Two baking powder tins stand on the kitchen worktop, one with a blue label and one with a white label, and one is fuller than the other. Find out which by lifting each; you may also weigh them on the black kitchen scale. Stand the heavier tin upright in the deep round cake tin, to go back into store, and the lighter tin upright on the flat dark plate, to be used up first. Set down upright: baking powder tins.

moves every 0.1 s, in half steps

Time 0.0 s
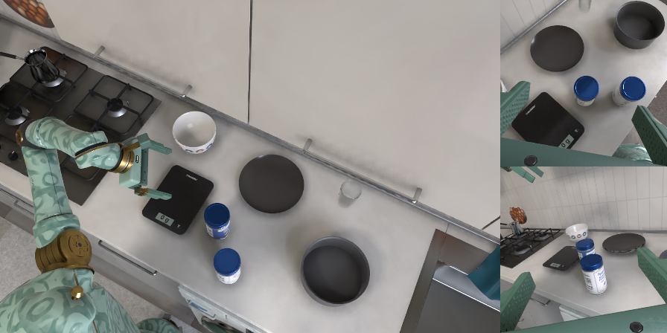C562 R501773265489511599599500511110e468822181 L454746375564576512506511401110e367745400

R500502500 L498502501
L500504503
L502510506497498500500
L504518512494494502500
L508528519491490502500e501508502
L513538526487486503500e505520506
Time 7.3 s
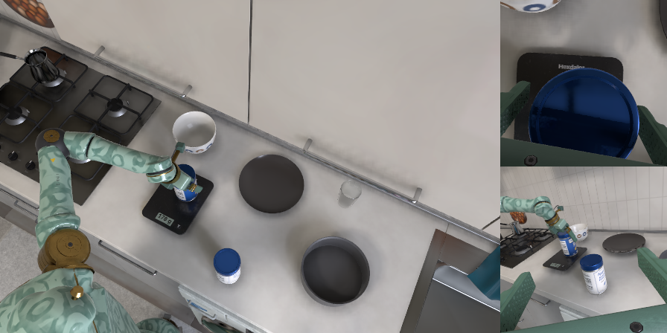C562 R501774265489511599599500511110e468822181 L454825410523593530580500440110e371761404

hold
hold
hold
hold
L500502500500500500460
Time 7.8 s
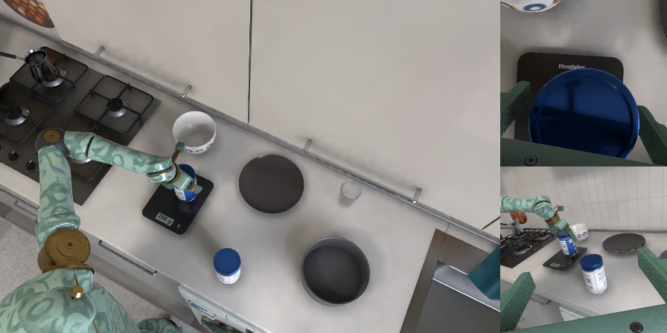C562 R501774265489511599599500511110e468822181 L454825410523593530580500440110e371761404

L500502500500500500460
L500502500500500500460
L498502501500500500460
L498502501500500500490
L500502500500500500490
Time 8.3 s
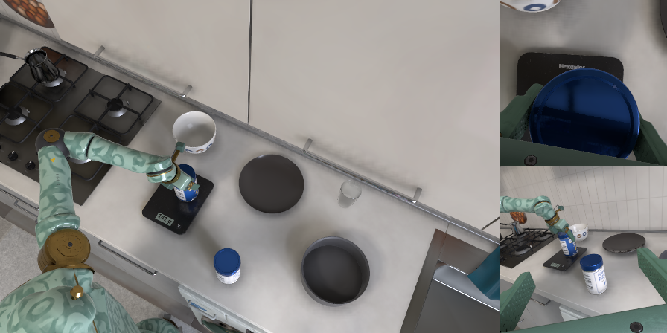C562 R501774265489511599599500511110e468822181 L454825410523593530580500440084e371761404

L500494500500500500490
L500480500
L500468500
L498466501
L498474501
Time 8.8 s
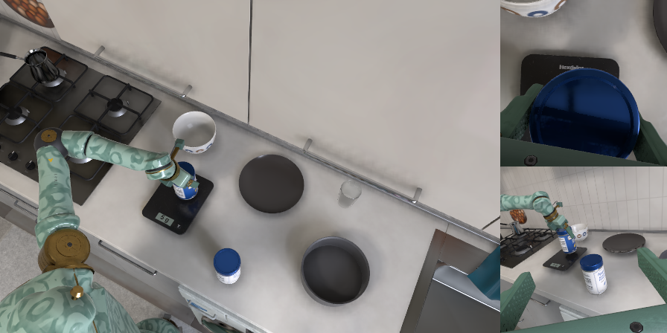C562 R501774265489511599599500511110e468822181 L454819410523593530580500440084e371760404

hold
L500498500
hold
hold
hold
L526502485500508500500
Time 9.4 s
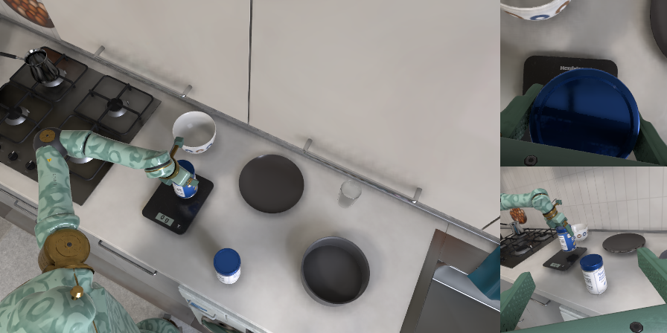C562 R501773265489511599599500511110e468822181 L454817410523593530580500439084e370760404

L554504465500518500500
L576504451500526500500
L584504445500528500500
L587504442499530498500e588536505
L588504441499530498500e587528501
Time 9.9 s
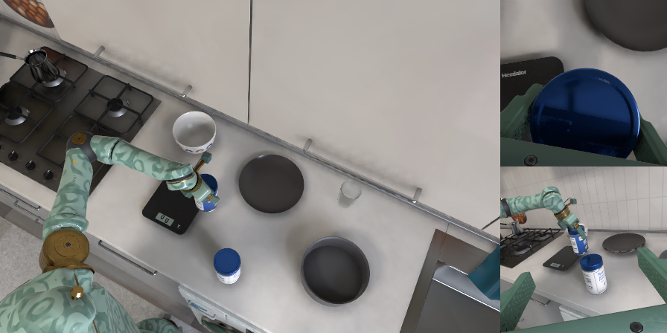C562 R501774265489511599599500511110e468822181 L475818397529593523563500422084e388770406

L590504443500530497500e592522494
L590504440502532499500e591522490
L588504441500532500500
L587504442499530498500
L582508443499528498500
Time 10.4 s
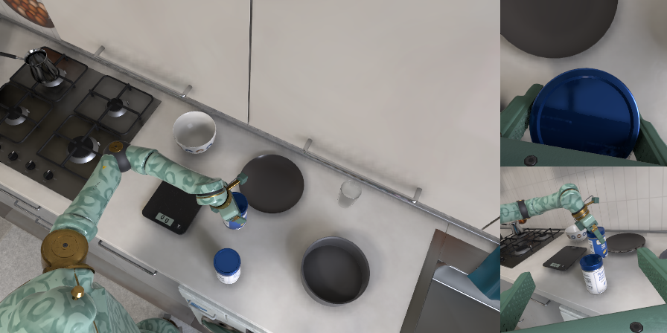C562 R501774265489511599599500511110e469822181 L499819381534593514539500408084e412776403

L575516449500526497500
L554530462500520497500
L533544477499512498500
L514546492
L502540499500502500500
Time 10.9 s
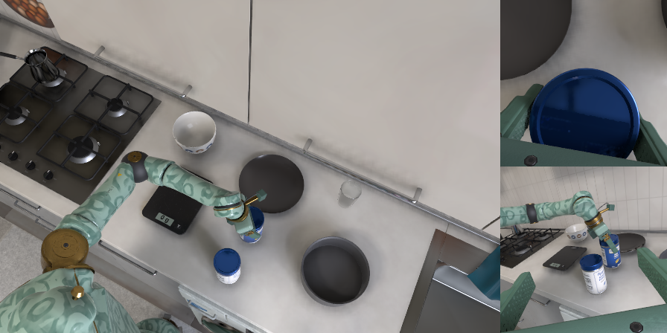C562 R501774265489511599599500511110e469822181 L510828374536593510526500404084e424782398

L497522502
L498508501
L498504501
hold
L498504501500500500526
hold
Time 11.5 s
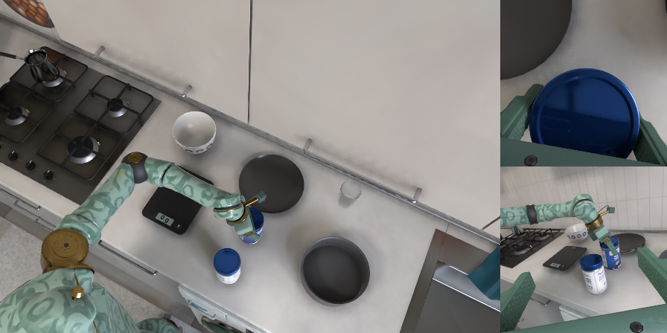C562 R501774264489511599599500511110e469822181 L510829374536593510526500403084e424783398

hold
hold
L498498501
L494472499
L489442499
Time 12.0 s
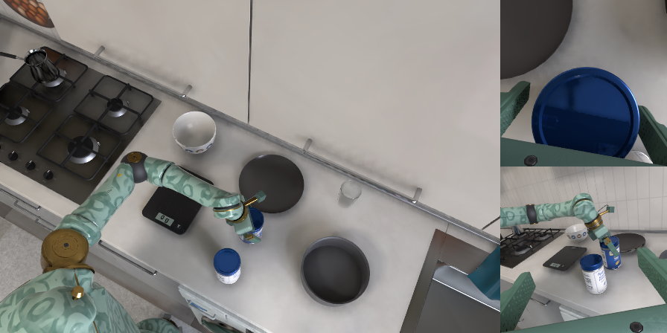C562 R501774265489511599599500511110e469822181 L509827374536593510526500403110e423782398

L482420494
L476414483500502500500
L467436457500512500500
L459466428498522501500
L455492413498528501500
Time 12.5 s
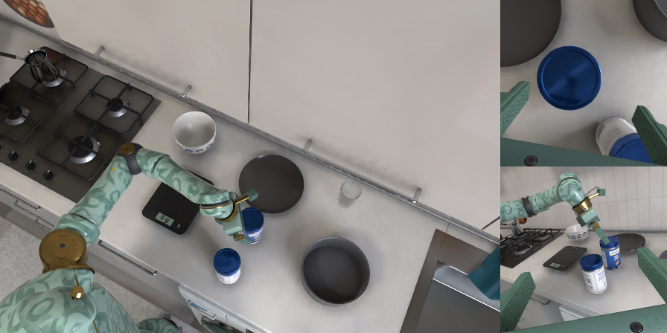C562 R501774265489511599599500511110e469822181 L502810365537593507518500402110e422774400

L454502409500530500500
L455508413500528500500
L458508421498526501500
L467508435498522501500
L475506451498516501500
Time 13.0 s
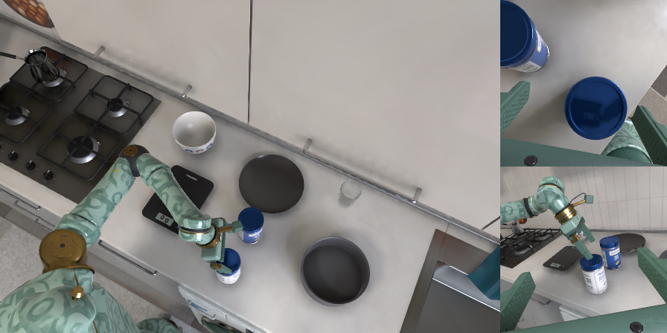C562 R501774264489511599599500511110e469822181 L492810345538592499496500400110e425775399

L485504471
hold
hold
hold
L503532500
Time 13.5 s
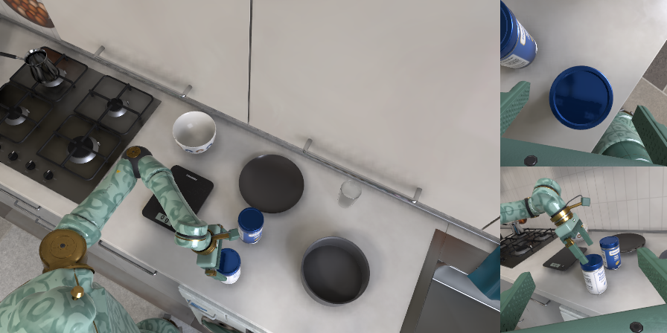C562 R501774265489511599599500511110e469822181 L489810340538593497491500400110e426775398

L507560499
L510574500
L510570500
L507558499
L504546499500502500500
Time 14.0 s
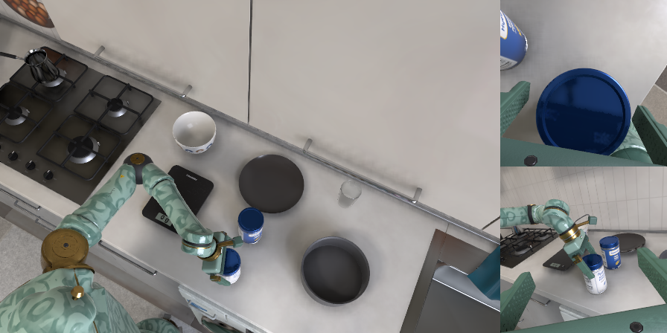C562 R501774265489511599599500511110e469822181 L492827340537593497491500400110e425783397

L503526500
hold
hold
L500502500500500500460
L500502500500500500460
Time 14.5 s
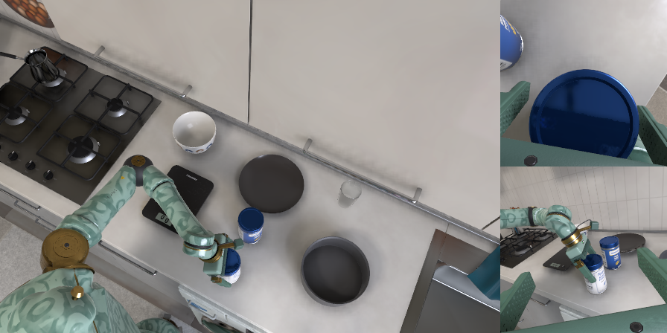C562 R501773264489511599599500511110e469822181 L492830340537593496491500400106e425785396

L500502500500500500460
L498502501500500500490
L498498501500500500490
L498480501500500500490
L500460500
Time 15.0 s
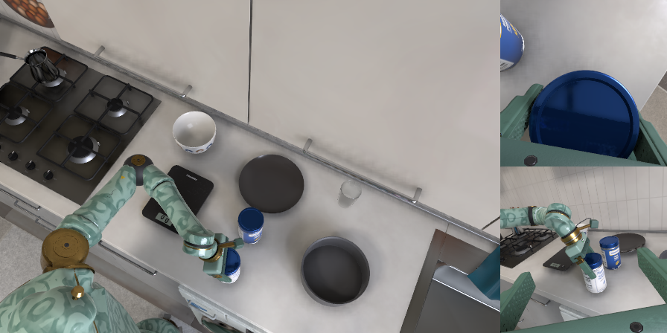C562 R501774265489511599599500511110e469822181 L492827340537593496491500400085e425784397

L500452500
L500456500
L500472500
hold
hold
hold
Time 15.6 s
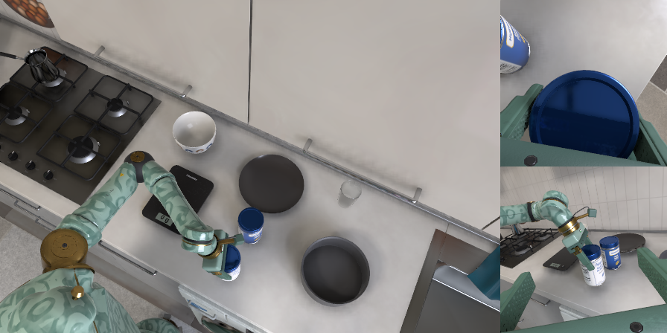C562 R501774265489511599599500511110e469822181 L492819340537593496491500400085e427780397

L484500528500488500500
L469498557500476500500
L457498582500468500500
L453500590500464500500
L452498594501462502500
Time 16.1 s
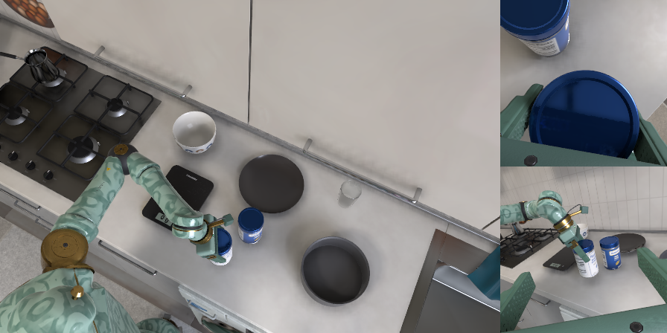C562 R501773265489511599599500511110e469822181 L485819355538593504512499401085e413778403

L449498593501460502500
L450498592500462500500
L450500592500462500500
L449498593501462502500
L449498593501462502500
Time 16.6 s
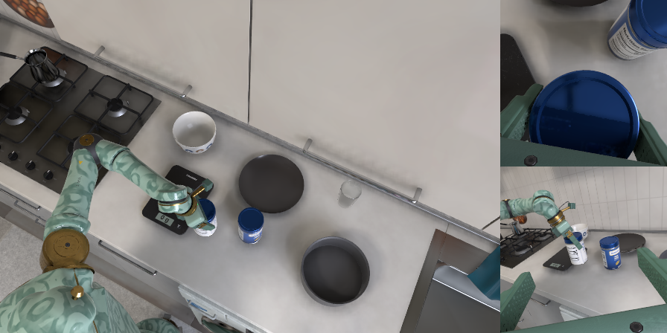C562 R501774265489511599599500511110e469822181 L471818379533593516545499411085e391771406

L449498593503460500500
L449498593502462499500
L449500591500464500500
L449502588501464502500
L459512570501470502500
